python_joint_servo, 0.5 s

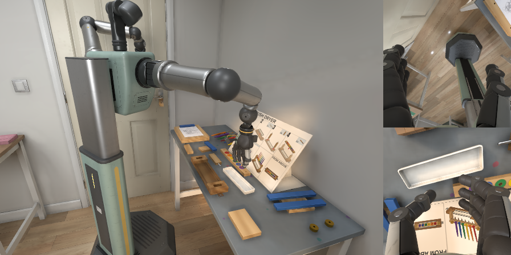R joints 86 109 -103 115 -74 -5 49, 262 -563 99, 1 1 -100, 68 73 1, 37, tips 0 -28 145, 23 27 147, 0 27 147, -23 27 146. L joints -17 134 41 127 -73 42 -114, 398 277 395, 0 0 -100, 0 -100 0, 126, tips 0 76 145, 23 -74 147, 0 -74 147, -23 -74 147. Torso joints 774. Base. Camera -527 -842 575, 75 55 -36, 60 -80 1
right.servo_j([1.497, 1.895, -1.791, 2.011, -1.290, -0.094, 0.851])
right.gripper.move(0.037)
right.move_thumb(0.000, -0.028, 0.145)
right.move_index(0.023, 0.027, 0.147)
right.move_middle(0.000, 0.027, 0.147)
right.move_ring(-0.023, 0.027, 0.146)
left.servo_j([-0.300, 2.341, 0.712, 2.217, -1.269, 0.729, -1.983])
left.gripper.move(0.126)
left.move_thumb(0.000, 0.076, 0.145)
left.move_index(0.023, -0.074, 0.147)
left.move_middle(0.000, -0.074, 0.147)
left.move_ring(-0.023, -0.074, 0.147)
torso.move(0.774)
base.move(0.000, 0.000, 0.000)

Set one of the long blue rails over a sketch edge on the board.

right.servo_j([1.335, 2.007, -1.745, 1.701, -1.170, 0.055, 0.470])
right.move_thumb(0.000, -0.027, 0.145)
right.move_ring(-0.023, 0.026, 0.146)
left.servo_j([-0.297, 2.346, 0.715, 2.208, -1.275, 0.739, -1.990])
torso.move(0.770)
